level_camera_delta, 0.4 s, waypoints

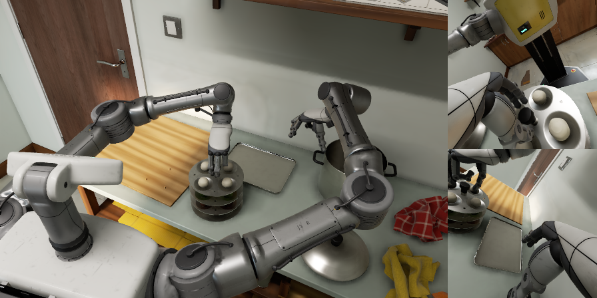R 275 720 899, 0 100 0, -68 0 73, 104, tips 9 -10 133, 25 113 135, 7 113 135, -11 44 71. L -31 772 835, 0 100 0, 8 0 100, 45, tips 13 -20 135, 26 -81 136, 7 -82 135, -11 -43 71. Base. Camera 1768, 0 64 77, 100 1 0

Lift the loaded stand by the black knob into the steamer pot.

R500500500t500501500i500500500m500500500r500500500 L500503501499500500495t501496500i500504500m500504500r500500500 B500500500
